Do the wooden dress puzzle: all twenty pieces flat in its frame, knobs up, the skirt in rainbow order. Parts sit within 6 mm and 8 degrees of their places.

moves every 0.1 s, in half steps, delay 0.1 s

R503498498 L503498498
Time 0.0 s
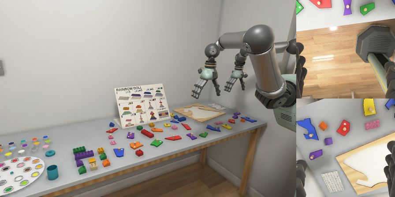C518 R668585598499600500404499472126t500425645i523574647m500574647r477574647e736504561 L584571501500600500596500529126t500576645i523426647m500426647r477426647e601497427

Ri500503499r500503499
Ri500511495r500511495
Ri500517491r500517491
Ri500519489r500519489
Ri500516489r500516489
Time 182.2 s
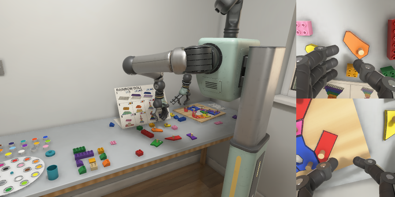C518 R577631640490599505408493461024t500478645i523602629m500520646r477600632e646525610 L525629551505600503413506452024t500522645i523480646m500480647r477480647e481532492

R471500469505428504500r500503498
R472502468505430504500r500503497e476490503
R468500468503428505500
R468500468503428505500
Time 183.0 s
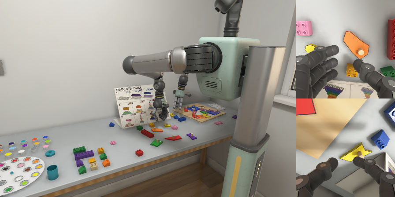C518 R563633626483598495492494401024t500478645i523602629m500520646r477600632e638522611 L525630551505600503413506452024t500522645i523480646m500480647r477480647e481532492

R466514465500440504500e447498499
R472520471500452504500e450504499
R481516481499470503500
R494510490498486501500
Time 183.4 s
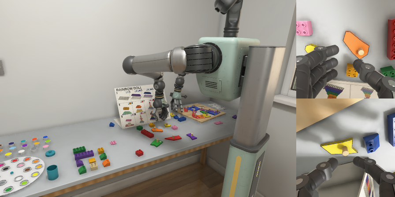C518 R556637620483598488533494406024t500478645i523602629m500520646r477600632e629522611 L525630551505600503413506452024t500522645i523480646m500480647r477480647e481532492

hold
R502500499
hold
hold
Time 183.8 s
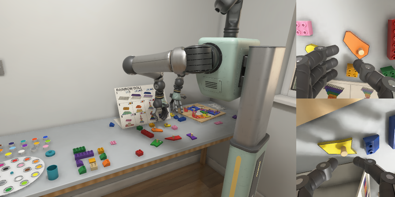C518 R555638619483598486537493407024t500478645i523602629m500520646r477600632e627523611 L525629551505600503413506452024t500522645i523480646m500480647r477480647e481532492

R501502497
R501508497
R500514496
R500516496
R501518497
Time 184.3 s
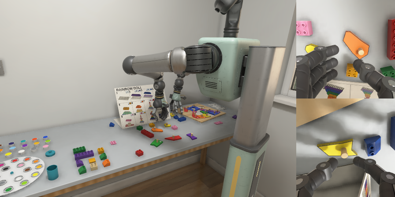C518 R555640619483598486536493407024t500478645i523602629m500520646r477600632e626525610 L525629551505600503413506452024t500522645i523480646m500480647r477480647e481532492

R500516500
R501514497
R500510496
R501504497
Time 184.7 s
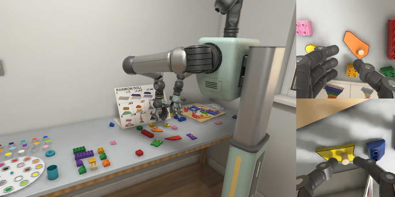C518 R555644619483598486536493407024t500478645i523602629m500520646r477600632e625527610 L525630551505600503413506452024t500522645i523480646m500480647r477480647e481532492

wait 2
R499498498
Rt500501500m500499500r500503498
Rt500505500m500496500
hold
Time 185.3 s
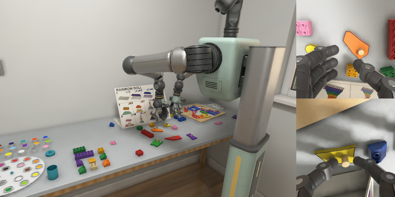C518 R555645619483598486536493407023t500479645i523602629m500520646r477601631e625528610 L525629551505600503413506452024t500522645i523480646m500480647r477480647e481532492

Rt500505500m500496500
Rt500505500m500495500
Rt500505500
Rt500505500m500495500
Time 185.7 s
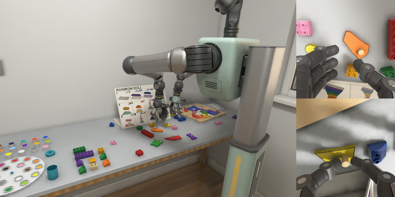C518 R555645619483598486536493407013t500484645i523602629m500515646r477602629e625528610 L525629551505600503413506452024t500522645i523480646m500480647r477480647e481532492

Rt500501500m500499500
Rt500503498i500498502m500494497r500498502
Rt500504498i500495504m500491496r500494505
R501494497t500505498i500494505m500491497
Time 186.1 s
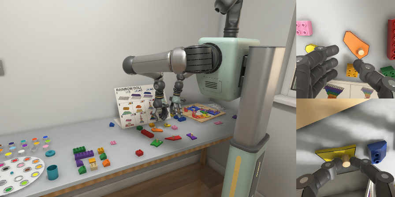C518 R555645619483598486536493407009t500486645i523601630m500513646r477602630e625528610 L525629551505600503413506452024t500522645i523480646m500480647r477480647e481532492

R501478497i500494505r500494505
R501458497t500505498i500494505r500494505
R508440497i500493505r500493505
R523436499i500493504r500494504
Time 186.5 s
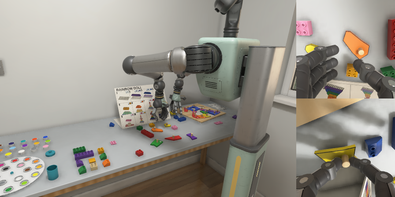C518 R555639619483598486536494407008t500486645i523594636m500512646r477594636e626525610 L525630551505600503413506452024t500522645i523480646m500480647r477480647e481532492

R558452505i500493504
R595474511i500493504r500496502
R616490514500502500500i500494503r500496502
R621496515r500496502
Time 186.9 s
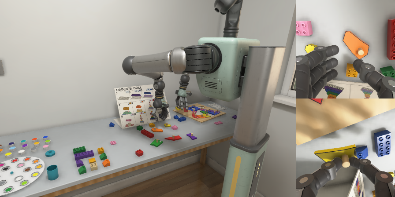C518 R570631621483598487536494407008t500486645i523585641m500512646r477588640e640519611 L525630551505600503413506452024t500522645i523480646m500480647r477480647e481532492

R624498515500502500500r500495502
R621498515500502500500
R621498515500502500500
R621502515500502500500e589516462
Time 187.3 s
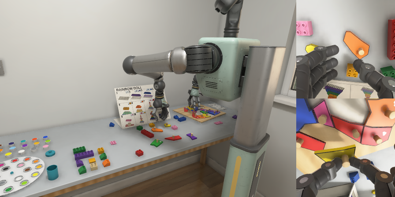C518 R597631625482598487535494406008t500486645i523582643m500512646r477582643e664519607 L525629551505600503413506452024t500522645i523480646m500480647r477480647e481532492

R611512514
R596522512
R552532507
R519540500
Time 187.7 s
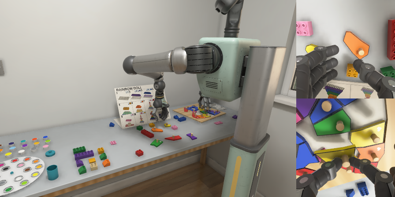C518 R620634629482598487534494406008t500486644i523582643m500512646r477582643e680521599 L525629551505600503413506452024t500522645i523480646m500480647r477480647e481532492

R501530497
R499514498502502499500
R499502498
hold
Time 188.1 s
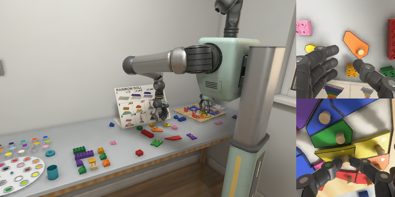C518 R620640629483598488533494406008t500486644i523582643m500512646r477582643e679523599 L524630551505600503413506452024t500522645i523480646m500480647r477480647e481532492

hold
hold
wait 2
R498500501497502499500
R496502505
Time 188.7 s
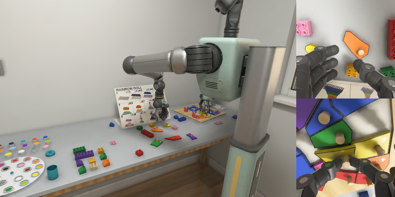C518 R620640629482598488533494406008t500486644i523582643m500512646r477582643e679523599 L525630551505600503413506452024t500522645i523480646m500480647r477480647e481532492

R497502502
R497502499
R501502497
R501504497
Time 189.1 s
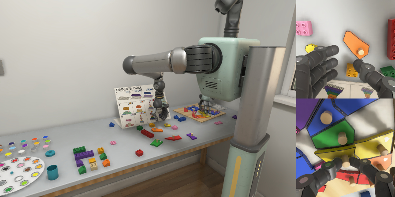C518 R619641630483598487532493406008t500486644i523582643m500512646r477582643e677523600 L525630551505600503413506452024t500522645i523480646m500480647r477480647e481532492

R501504497
R501504497
R502504496
R503504493
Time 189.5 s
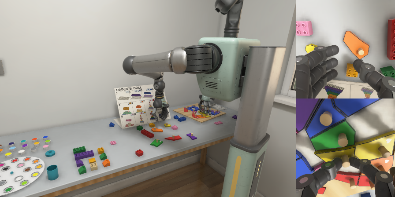C518 R620642630483598487532493406008t500486644i523582643m500512646r477582643e677524601 L525629551505600503413506452024t500522645i523480646m500480647r477480647e481532492

R503502493500498500500
hold
R502500496
hold
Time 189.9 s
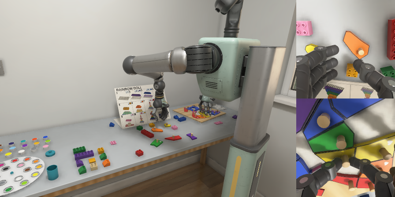C518 R620643629483598486533493406008t500486644i523582643m500512646r477582643e677524601 L525629551505600503413506452024t500522645i523480646m500480647r477480647e481532492

hold
Rt500504499m500494498
Rt500501499m500498499
Rt500499500m500501500
hold
Rt500499500m500501500
Rt500498500m500501500
Rt500496500m500503500
Rt500492500i500507496m500506500r500507496
Rt500491501i500513492r500511494
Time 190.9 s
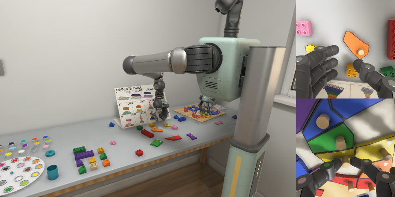C518 R620644629483598486533493406013t500484644i523582643m500515647r477582643e677524601 L525629551505600503413506452024t500522645i523480646m500480647r477480647e481532492

Rt500491501i500515491r500512493
R499496498t500492501i500512492r500513492
R499480498t500494501i500508494r500509493
R499460498t500496501i500505496r500507494
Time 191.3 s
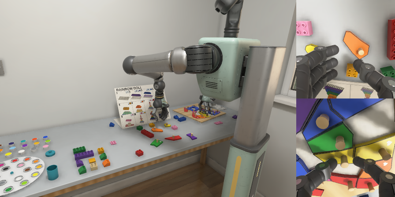C518 R620643629483598486533493406026t500476645i523598633m500519647r477597634e677524601 L525630551505600503413506452024t500522645i523480646m500480647r477480647e481532492

R497440492502498499500t500502500
R494436483502496499500t500504500r500503498
R480456454501490497500
R466480422501482497500
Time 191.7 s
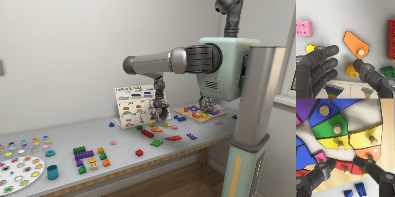C518 R619631627483598487535493407026t500476645i523603629m500520647r477603629e682522598 L525629551505600503413506452024t500522645i523480646m500480647r477480647e481532492

R455494400502474496500
R450500389501468494500e466496522
R449500383501462494500e451498527
R451500387504460495500e440500532
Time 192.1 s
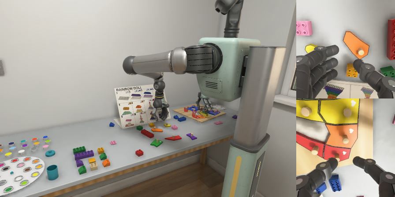C518 R609631605490598486553493416024t500478645i523602629m500520647r477603629e680521599 L525630551505600503413506452024t500522645i523480646m500480647r477480647e481532492

R450502382504456495500e421502536
R450500385507454496500e401506538
R450500382507454496500e381508536
R452502384507454496500
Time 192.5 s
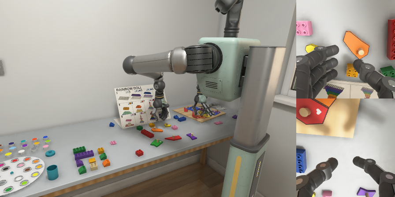C518 R598631580498599488578494438024t500478645i523602629m500520647r477603629e663522607 L525629551505600503413506452024t500522645i523480646m500480647r477480647e481532492

R451500387505454497500
R451500387505454497500
R451502387506458498500e323524483
R450504385506460498500
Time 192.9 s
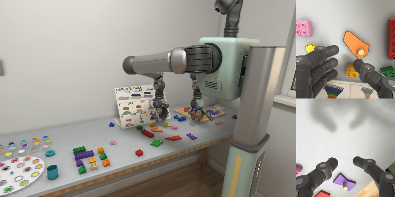C518 R588632556504600493594494467024t500478645i523602629m500520647r477603629e632526611 L525630551505600503413506452024t500522645i523480646m500480647r477480647e481532492

R452508388506466498500
R455514396504472500500
R468518421503480501500
R479522449503488501500
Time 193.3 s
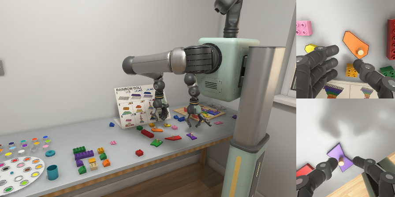C518 R577635533506600498599494490024t500478645i523602629m500520647r477603629e595533600 L524630551505600503413506452024t500522645i523480646m500480647r477480647e481532492

R492518477503494501500
R500510493500496500500
R502504499
hold
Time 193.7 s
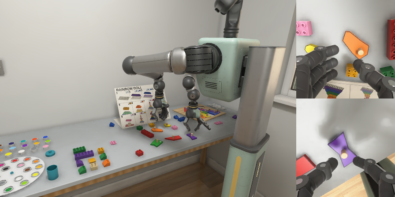C518 R575638529506600500600494494024t500478645i523602629m500520647r477603629e586537593 L524629551505600503413506452024t500522645i523480646m500480647r477480647e481532492

hold
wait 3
R501500502
hold
hold
